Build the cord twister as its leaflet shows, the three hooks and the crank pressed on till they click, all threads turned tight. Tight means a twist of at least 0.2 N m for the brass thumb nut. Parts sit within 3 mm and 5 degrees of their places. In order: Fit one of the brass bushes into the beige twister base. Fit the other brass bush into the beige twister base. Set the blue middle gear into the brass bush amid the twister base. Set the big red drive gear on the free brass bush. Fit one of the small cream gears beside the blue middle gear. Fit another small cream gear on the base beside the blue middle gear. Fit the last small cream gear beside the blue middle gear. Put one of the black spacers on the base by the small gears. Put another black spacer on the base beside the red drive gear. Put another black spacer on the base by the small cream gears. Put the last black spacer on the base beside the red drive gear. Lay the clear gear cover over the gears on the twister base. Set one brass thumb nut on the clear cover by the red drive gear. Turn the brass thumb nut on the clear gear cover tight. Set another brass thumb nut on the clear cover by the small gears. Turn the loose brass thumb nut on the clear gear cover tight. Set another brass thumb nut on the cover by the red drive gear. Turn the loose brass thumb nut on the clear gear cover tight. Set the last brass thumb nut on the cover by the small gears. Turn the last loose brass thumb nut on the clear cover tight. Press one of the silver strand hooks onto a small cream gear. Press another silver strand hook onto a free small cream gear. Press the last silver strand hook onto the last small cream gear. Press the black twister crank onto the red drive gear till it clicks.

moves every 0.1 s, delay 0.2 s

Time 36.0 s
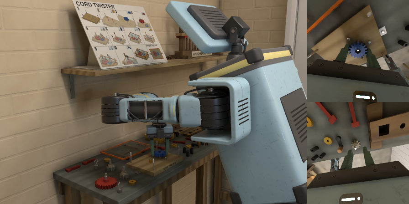C512 R567622627500600500562500578031e638555651 L505628573500600500599500512051e468561507

hold
L500506500
L500512500
L500518500
L500523500
L500519499
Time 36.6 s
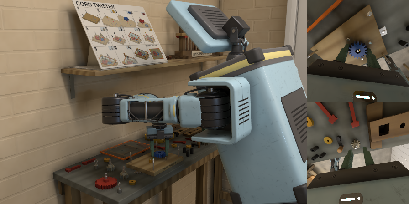C512 R567622627500600500562500578031e638555651 L505629573500600500599500512051e468562507

hold
L500514499
hold
L500513499
L500508499
L500503499499500500510
L500502499
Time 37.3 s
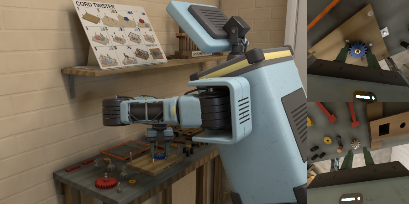C512 R567622627500600500562500578031e638556651 L505631574499600500599501512051e468563508

hold
hold
L499499500
L499489500
